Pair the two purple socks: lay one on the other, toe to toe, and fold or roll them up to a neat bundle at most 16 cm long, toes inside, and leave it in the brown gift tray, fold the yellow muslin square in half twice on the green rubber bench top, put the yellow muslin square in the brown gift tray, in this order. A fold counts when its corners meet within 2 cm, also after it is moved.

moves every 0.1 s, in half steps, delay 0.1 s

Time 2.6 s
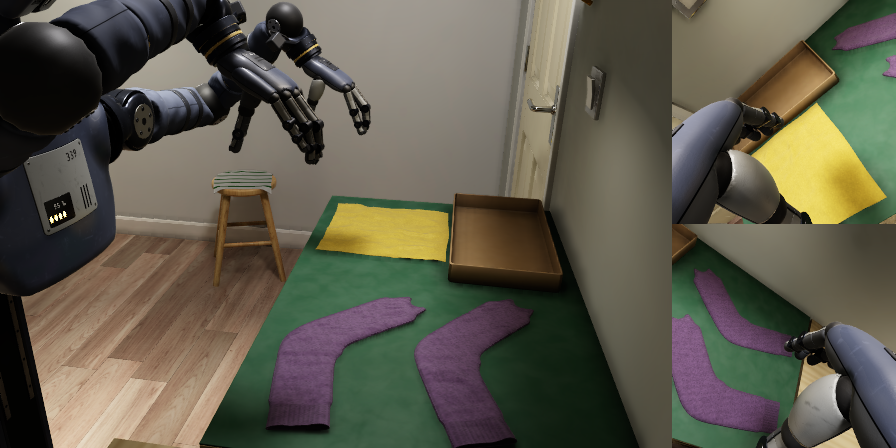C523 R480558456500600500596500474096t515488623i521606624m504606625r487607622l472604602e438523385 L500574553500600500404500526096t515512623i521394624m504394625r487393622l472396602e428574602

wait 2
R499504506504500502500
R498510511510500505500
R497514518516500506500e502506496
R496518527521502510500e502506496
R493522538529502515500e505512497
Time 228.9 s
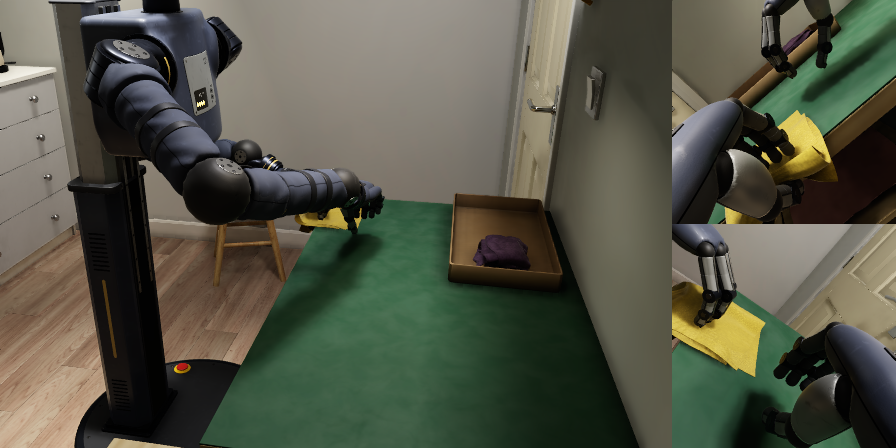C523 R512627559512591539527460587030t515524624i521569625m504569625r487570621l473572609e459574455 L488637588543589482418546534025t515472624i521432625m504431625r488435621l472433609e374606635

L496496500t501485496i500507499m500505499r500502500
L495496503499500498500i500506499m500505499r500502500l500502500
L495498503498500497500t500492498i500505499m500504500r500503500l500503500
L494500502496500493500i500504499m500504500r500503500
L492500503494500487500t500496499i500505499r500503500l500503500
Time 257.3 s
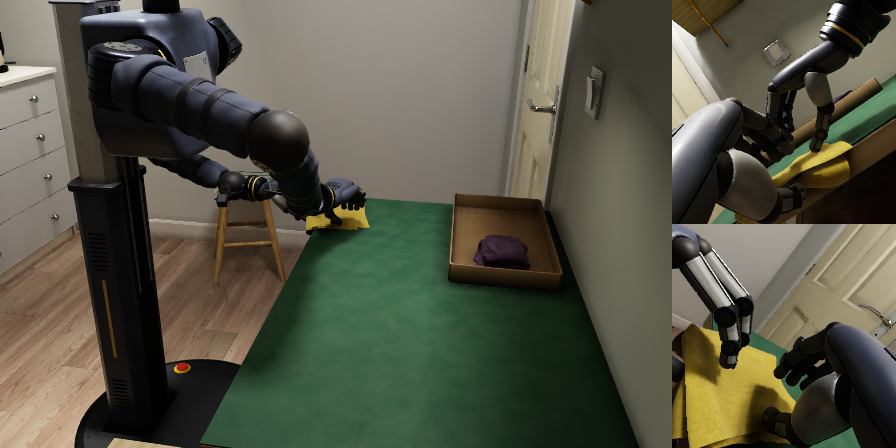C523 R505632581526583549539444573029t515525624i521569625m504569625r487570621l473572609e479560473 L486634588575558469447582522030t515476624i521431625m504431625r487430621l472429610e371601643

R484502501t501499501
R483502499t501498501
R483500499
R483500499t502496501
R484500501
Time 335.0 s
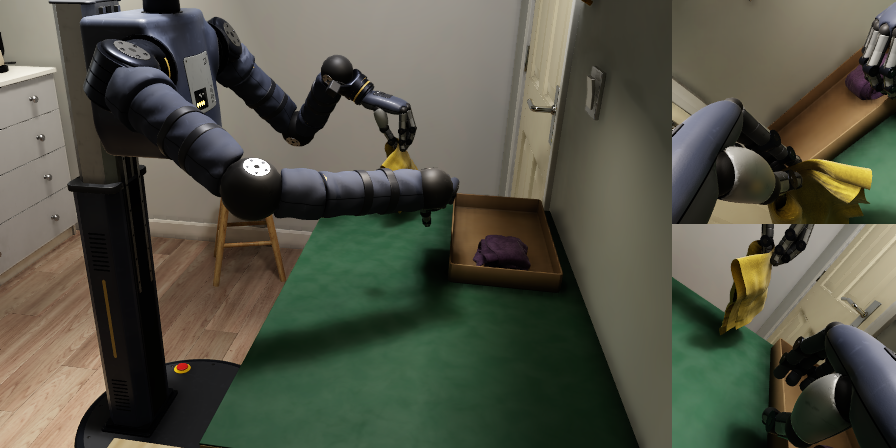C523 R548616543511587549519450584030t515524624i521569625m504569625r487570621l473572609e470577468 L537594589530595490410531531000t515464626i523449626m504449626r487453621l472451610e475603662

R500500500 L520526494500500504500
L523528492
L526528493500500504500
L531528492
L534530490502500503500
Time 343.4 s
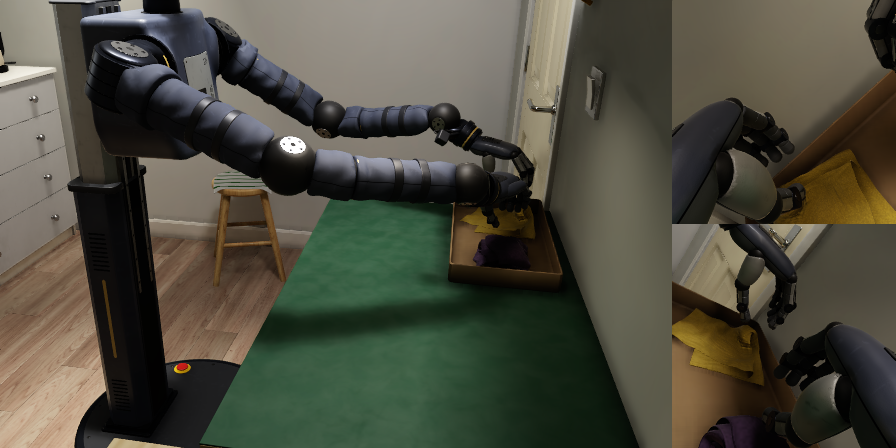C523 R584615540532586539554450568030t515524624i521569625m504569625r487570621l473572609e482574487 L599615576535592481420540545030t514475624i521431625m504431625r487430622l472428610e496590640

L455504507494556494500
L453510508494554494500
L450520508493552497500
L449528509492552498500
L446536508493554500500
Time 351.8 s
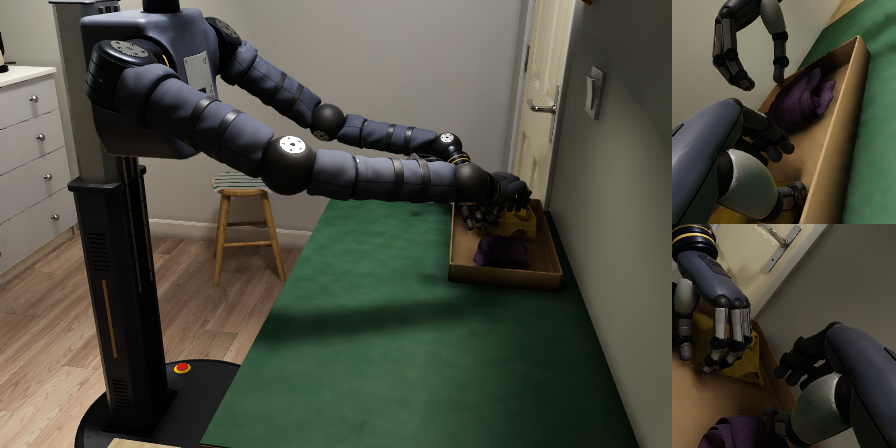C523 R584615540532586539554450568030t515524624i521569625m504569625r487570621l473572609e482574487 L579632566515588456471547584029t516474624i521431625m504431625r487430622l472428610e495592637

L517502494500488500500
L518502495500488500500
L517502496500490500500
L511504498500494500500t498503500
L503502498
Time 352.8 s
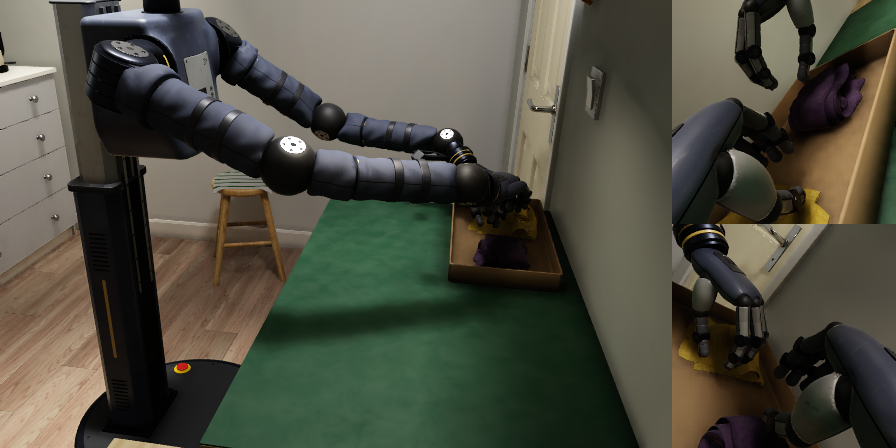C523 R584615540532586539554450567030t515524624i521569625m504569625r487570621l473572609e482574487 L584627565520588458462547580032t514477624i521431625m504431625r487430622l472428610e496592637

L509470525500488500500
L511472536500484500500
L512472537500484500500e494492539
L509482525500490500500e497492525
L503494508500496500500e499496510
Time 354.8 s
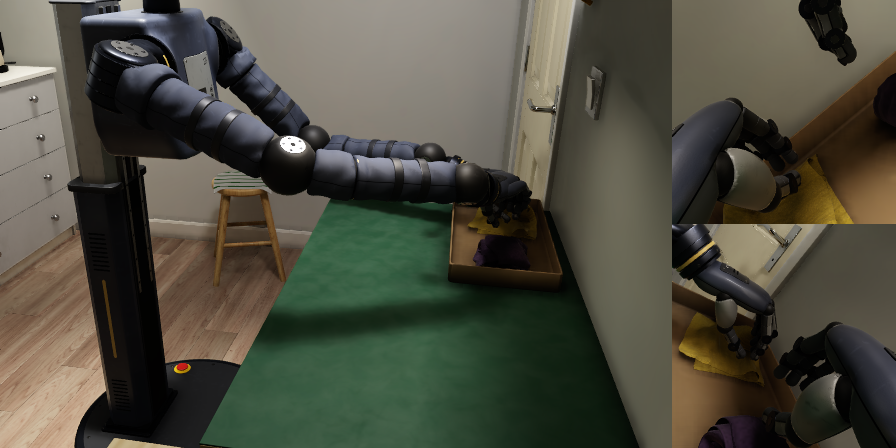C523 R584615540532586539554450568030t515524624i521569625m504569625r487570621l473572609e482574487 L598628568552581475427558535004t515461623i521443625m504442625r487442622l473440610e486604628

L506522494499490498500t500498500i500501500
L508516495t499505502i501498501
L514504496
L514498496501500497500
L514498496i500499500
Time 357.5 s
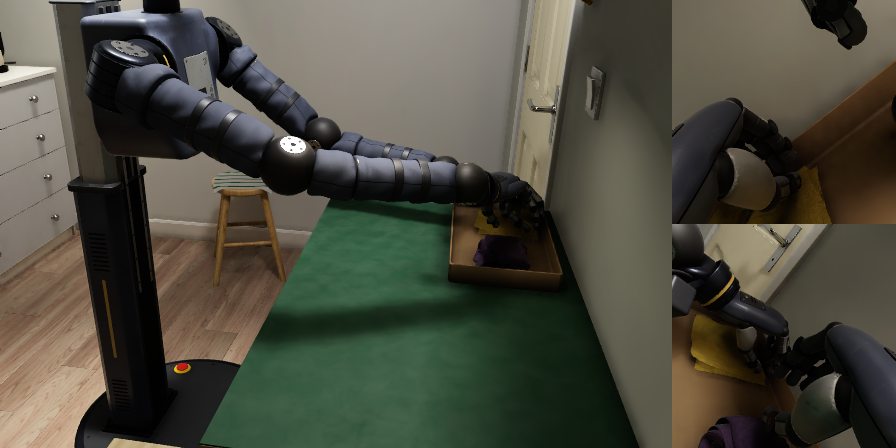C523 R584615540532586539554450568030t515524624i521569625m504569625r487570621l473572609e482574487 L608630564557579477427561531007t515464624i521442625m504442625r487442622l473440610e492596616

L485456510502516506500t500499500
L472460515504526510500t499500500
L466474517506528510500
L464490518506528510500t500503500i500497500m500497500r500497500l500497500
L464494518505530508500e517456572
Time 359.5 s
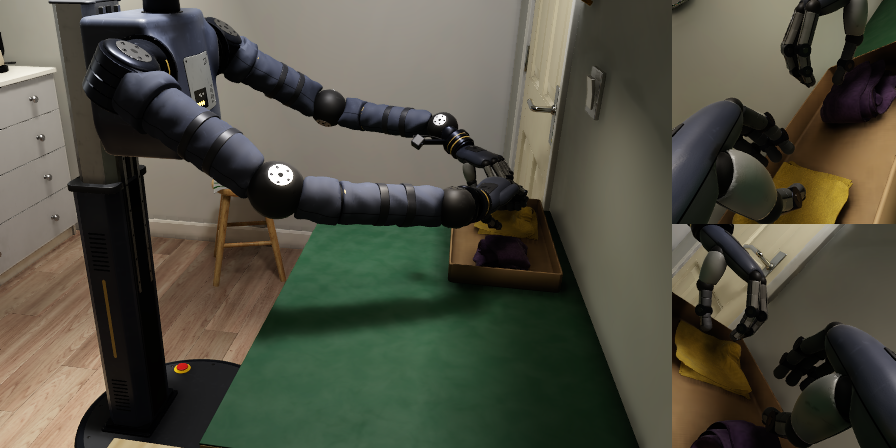C523 R585616540552572545540432562030t515524624i521569625m504569625r487570621l473572609e477584487 L587620574526588461452547574030t515476624i521431625m504431625r487430622l473428609e496586650

R499504503507500481500
R500502500
R500498500499500498500
hold
hold
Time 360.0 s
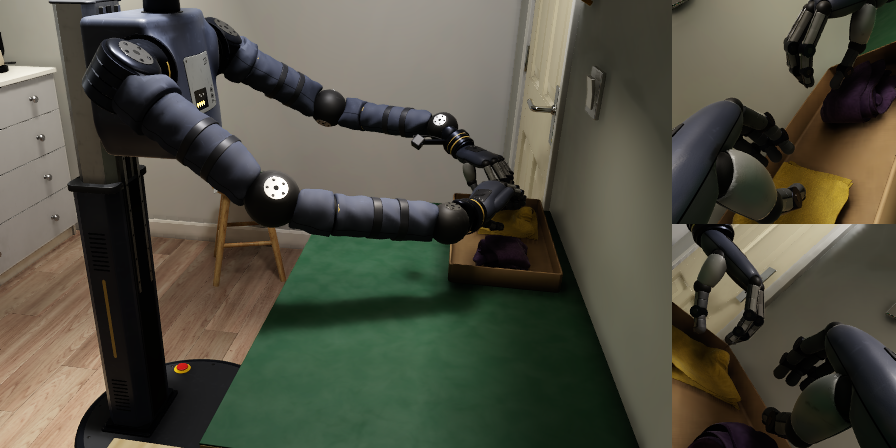C523 R586616541560564548532426559030t515524624i521569625m504569625r487570621l473572609e475589490 L587620574526588461452547574030t515476624i521431625m504431625r487430622l473428609e496586650

L487514499505486504500
L475530494510472508500
L471534492510472508500e485508521
L477532493506478506500
L485532495504486502500
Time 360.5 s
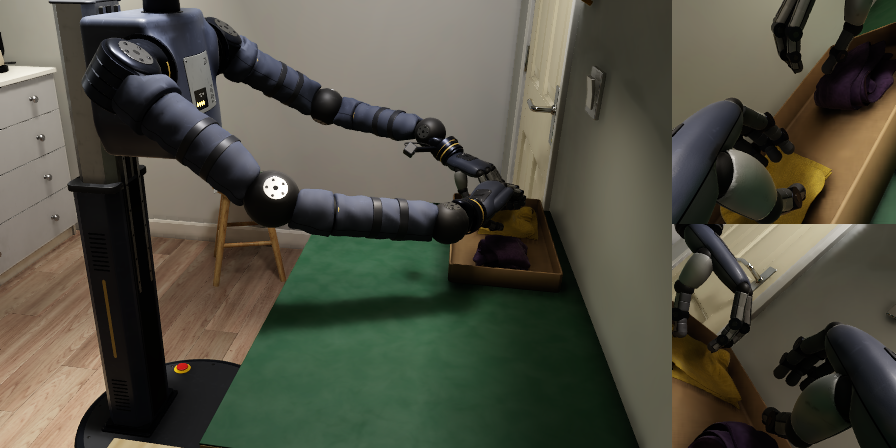C523 R585616541560564548532426559030t515524624i521569625m504569625r487570621l473572609e475589490 L583626573527592471438540567030t515476624i521431625m504431625r487430622l473428609e495586654

L494528499
L498522501
L498520501
R500500500 L500512500
hold
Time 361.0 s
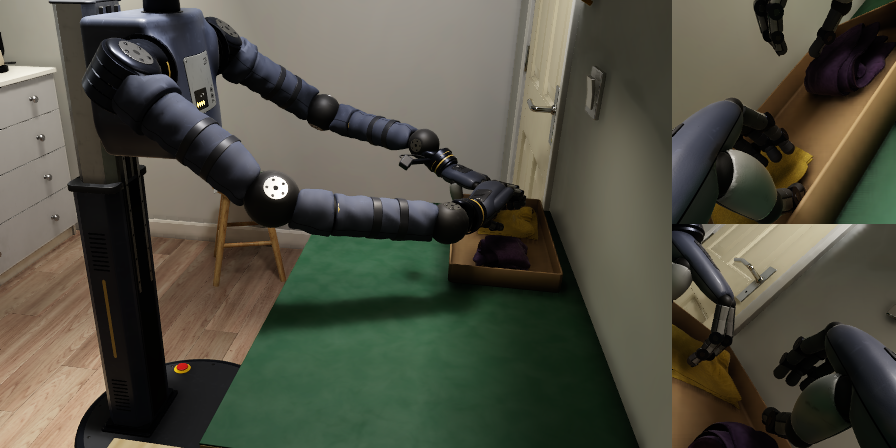C523 R585616541560564548532426559030t515524624i521569625m504569625r487570621l473572609e475589490 L581632573528592473435539565030t515475624i521431625m504431625r487430622l473428609e492590654

L504506500
L506504498497500499500
L509504499
L509504499499500498500
L509504499498500497500t500502501
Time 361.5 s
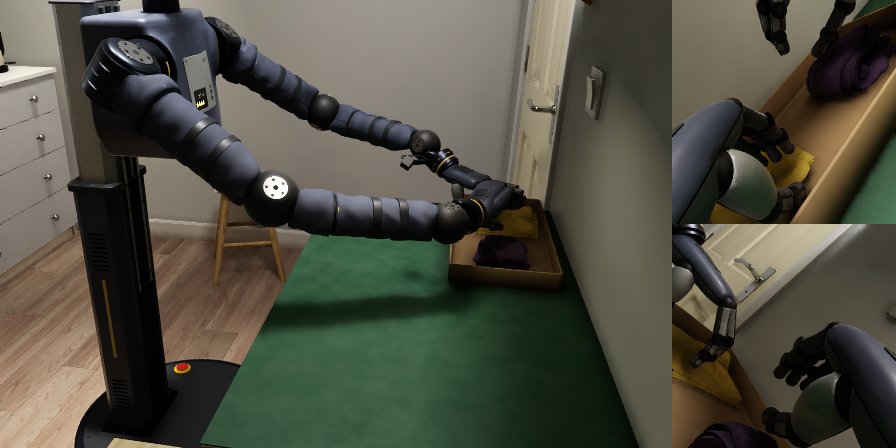C523 R585616541560564548532426559030t515524624i521569625m504569625r487570621l473572609e475589490 L582632573529591472435540565029t516475624i521431625m504431625r487430622l473428609e493590653

L509504499
hold
Lt498502500
hold
hold
L502502499495500496500
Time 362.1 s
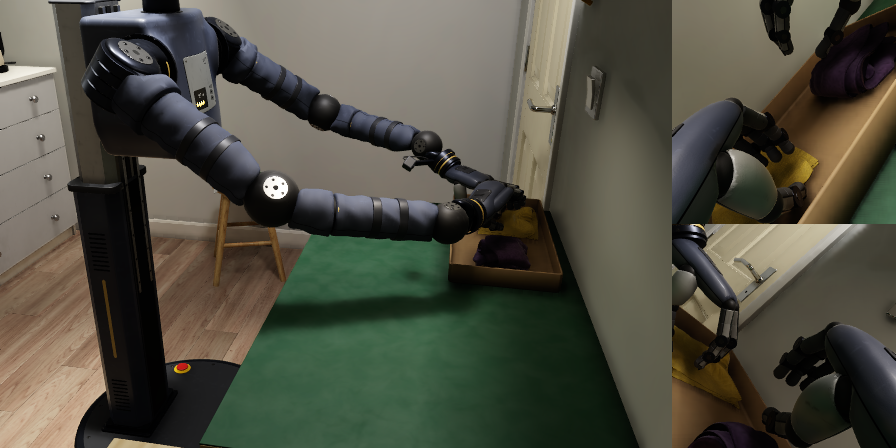C523 R585616541560564548532426559030t515524624i521569625m504569625r487570621l473572609e475589490 L584632572530591471436542564029t516475624i521431625m504431625r487430622l473428609e493589652

L502498499493500493500t498503500
L503496501492500491500
L503494501492500491500
L501492502493500493500t500500501
L500492500493500493500t501498500
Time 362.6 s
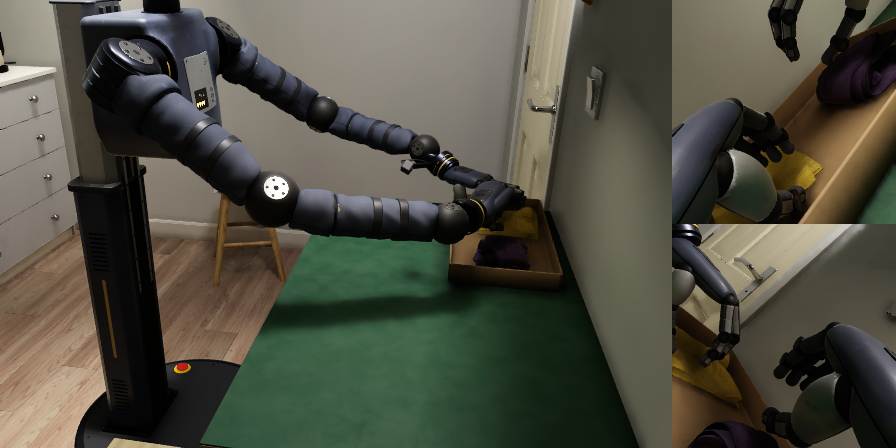C523 R586616541560564548532426559030t515524624i521569625m504569625r487570621l473572609e475589490 L585631572536587465439550561032t514478624i521431625m504431625r487430622l473428609e492591653

L501494502
hold
hold
hold
L494498499502500503500
L488496500507500507500
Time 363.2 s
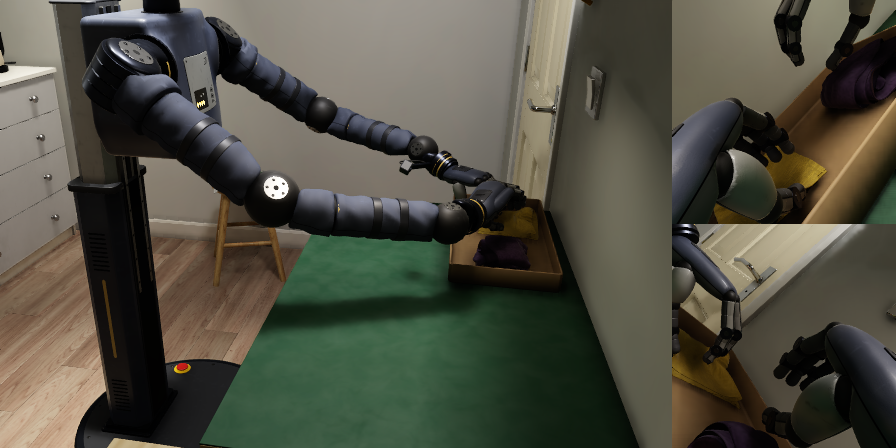C523 R586616541560564548532426559030t515524624i521569625m504569625r487570621l473572609e475589490 L585630572538585463440553560030t515476624i521431625m504431625r487430622l473428609e491591654

L490484504507500507500
L496470505507500507500
L502466511507498507500
L507466519507494507500
L514464534507490507500
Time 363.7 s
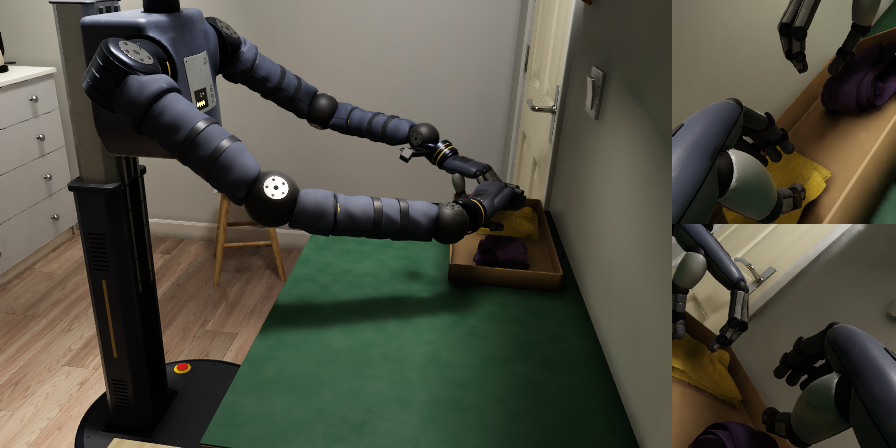C523 R586616541560564548532426559030t515524624i521569625m504569625r487570621l473572609e475589490 L583625574532589469436545563030t515476624i521431625m504431625r487430622l473428609e492589655

L520464546508488509500
L527464557508486509500
L529464560508484509500
L519476540
L507490515
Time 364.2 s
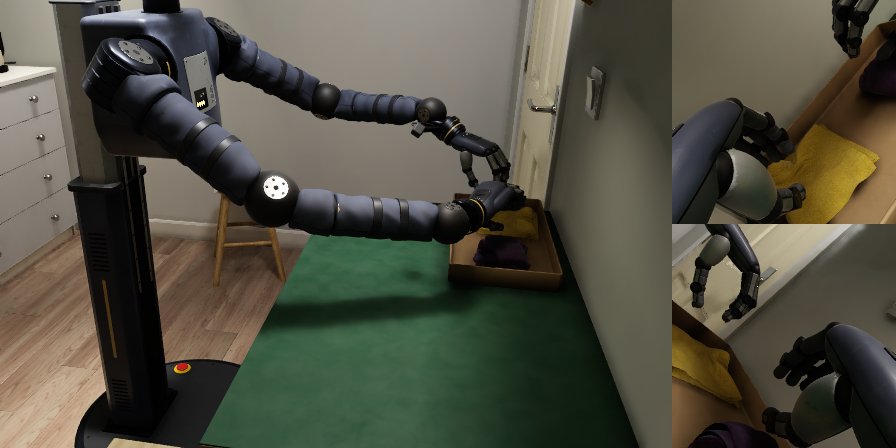C523 R586616541560564548532426559030t515524624i521569625m504569625r487570621l473572609e475589490 L589615587528594479426535557030t515476624i521431625m504431625r487430622l473428609e494583659

hold
L502500499
hold
R497496499t500496500i500505500m500504500r500504500l500504500 L496498500500498500500t500505500i500496500m500496500r500496500l500496500e502494506
R477482493499504506500 L478482507500494500500
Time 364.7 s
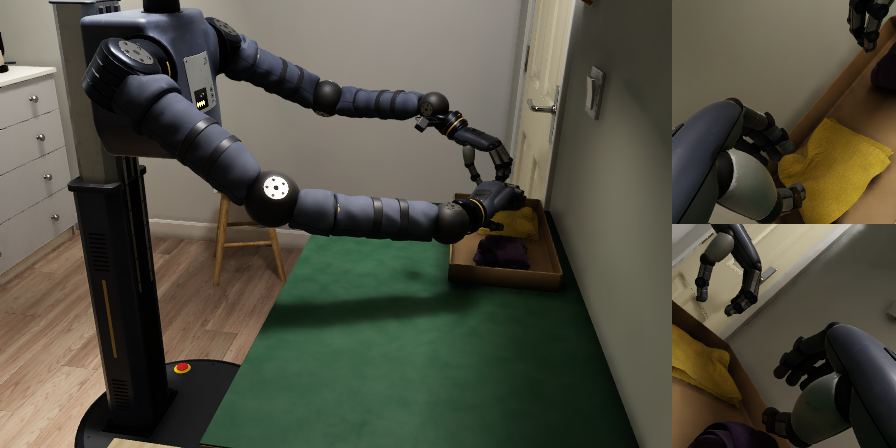C523 R586616541560564548532426559030t515524624i521569625m504570625r487570621l473572609e475589490 L590614589528594480425534557030t515476624i521431625m504431625r487430622l473428609e495582659

R453468485498506511500t500496500 L461468513500488500500i500496500m500496500r500496500l500496500
R436462481499506513500t500494500i500505500m500505500r500505500l500505500 L449466513500486500500t500505500i500495500m500495500r500495500l500495500
R434466483500506512500t500496500i500503500r500504500l500504500 L446470513500488500500
R437478483500504512500t500493500i500506500m500507500r500507500l500506500 L449480516501490502500t500507500i500493500m500493500r500493500l500493500
R438486485503504512500t500497500i500503500m500503500r500503500l500503500 L450488518501492502500t500503500i500497500m500497500r500497500l500497500
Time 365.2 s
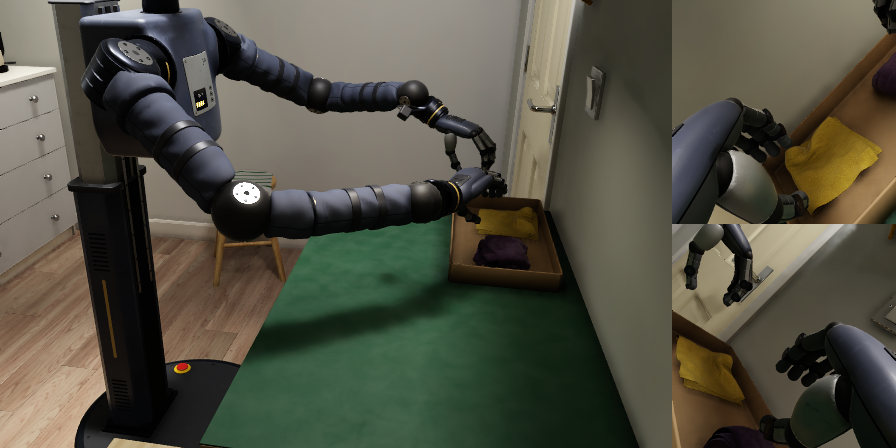C523 R572609537556570544542430558045t515517624i521577625m504577625r487578621l472580609e465587471 L579607592530594483420535549046t515483624i521423625m504423625r487422622l473420609e490582668

R435490484504504510500t500493500i500507500m500507500r500507500l500506500 L449492516501492502500t501507500i500493500m500493500r500493500l500494500
R433490481504502510500t501497500i500503500m500503500r500503500l500503500e461458439 L446494515501492502500t501503500i500497500m500497500r500497500l500497500
R434490478502502511500t501492500i500507500m500507500r500507500l501505500e464450443 L446494515501494502500t500507500i500493500m500493500r500493500l500494500
R434492478501502509500t500497500i500503500m500503500r500503500l500503500e461456449 L446494515499494503500t500503500i500497500m500497500r500497500l500497500
R432494479503502508500t500492500i500507500m500507500r500507500l500504499 L444496517499494503500t500508500i500493500m500493500r500493500l501496499
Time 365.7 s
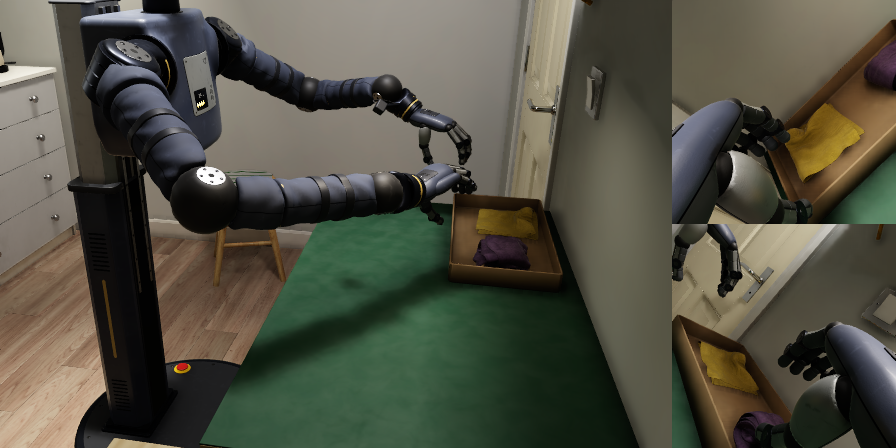C523 R554606531551574543551433554062t515508625i521585625m504586625r487586622l473588609e455576454 L564605596530594485416533543062t515492624i521414625m504414625r487414622l472411609e482583677

R434496478503502508500t500496500i500504500m500503500r500503500l500503499 L444498517502496503500t500504500i499497500m500497500r500497500l500498499
R431496477502502506500t500493500i500507500m500507500r500507500l500507497 L442498518502498503500t500507500i499493500m500493500r500493500l500494498
R434498478502502506500 L447498517502498503500
R458500486 L466500510i500497500
Rl500500501
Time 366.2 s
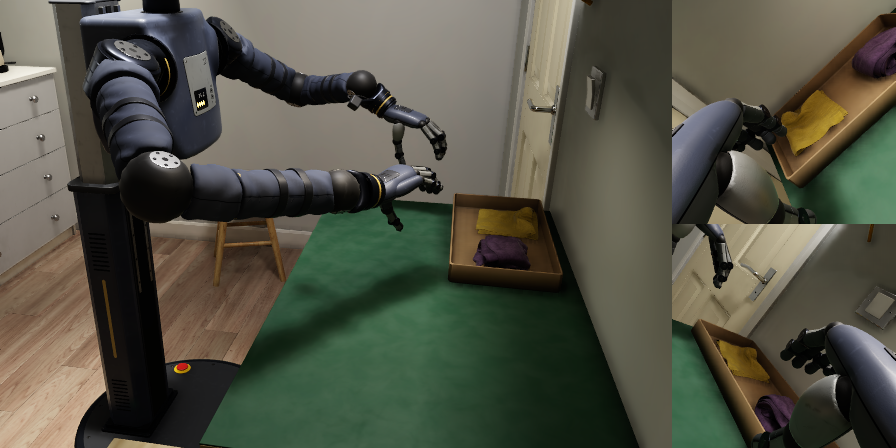C523 R536606526548576543556435552079t515500625i521594626m504594625r487594622l472595607e442568443 L550604601528595487414531540079t515500624i521406625m504406625r487405622l472405607e474581685

hold
Rl500500501
hold
hold
R500498500 L498498501
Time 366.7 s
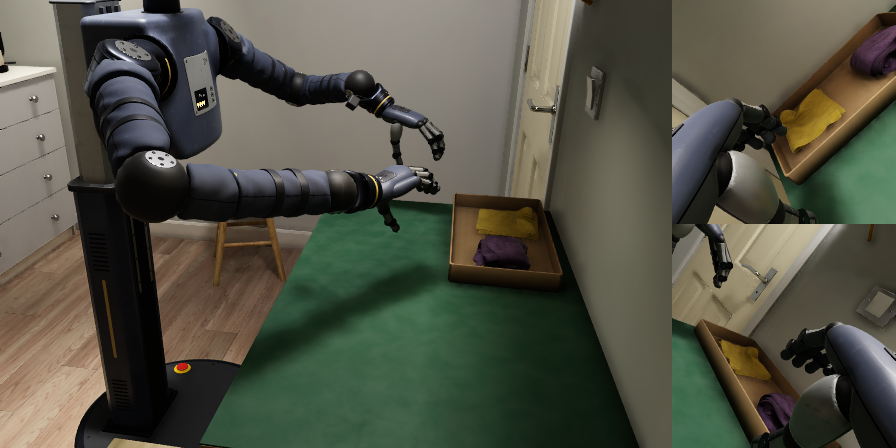C523 R536606526547577544556436552080t515499625i521594626m504594625r487595622l472595607e441567442 L549604601528595487414531540080t515501624i521406625m504406625r487405622l473404607e474581685

R500498500l500499501
hold
Rl501500500
Rl500501500
hold
hold
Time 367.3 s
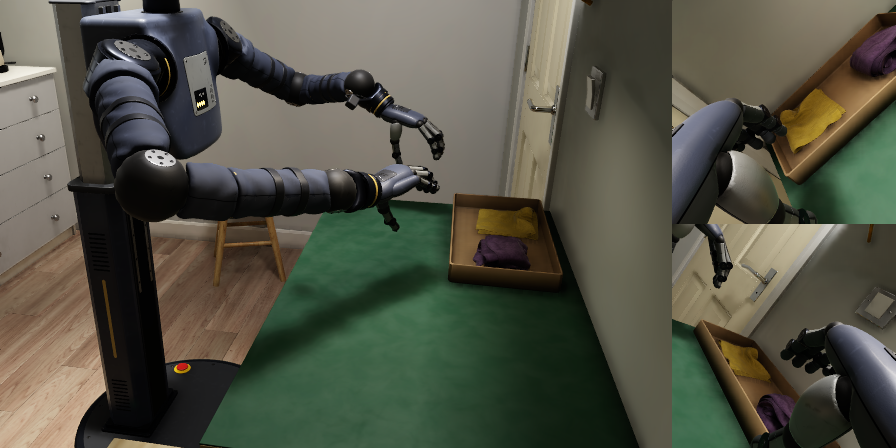C523 R536605526547577544556436552080t515499625i521594626m504594625r487595622l473594607e441567442 L549604601528595487414531540080t515501624i521406625m504406625r487405622l473404607e474581686

hold
hold
hold
hold
hold
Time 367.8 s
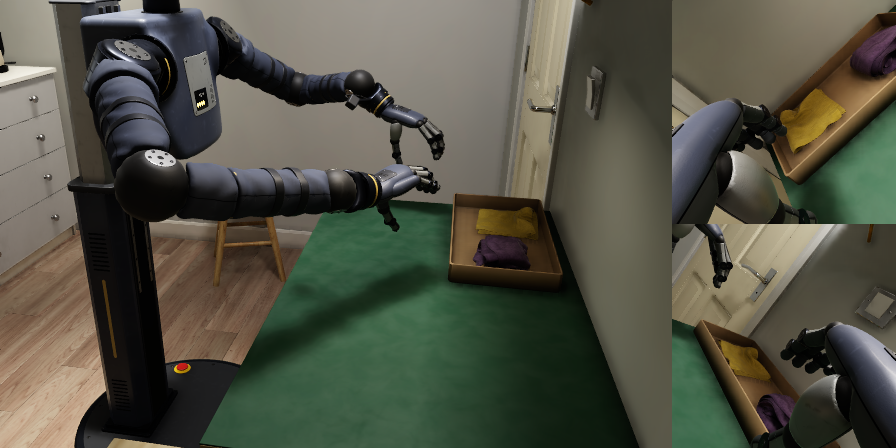C523 R536605526547577544556436552080t515499625i521594626m504594625r487595622l472596607e441567442 L549604601528595487414531540080t515501624i521406625m504406625r487405622l473404607e474581686

hold
hold
hold
hold
hold
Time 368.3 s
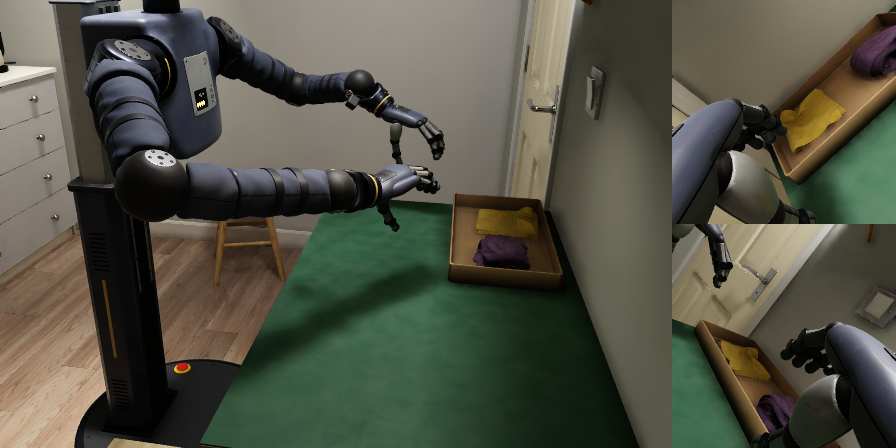C523 R536605526547577544556436552080t515499625i521594626m504594625r487595622l472596607e441567442 L549604601528595487414531540080t515501624i521406625m504406625r487405622l473404607e474581686

done
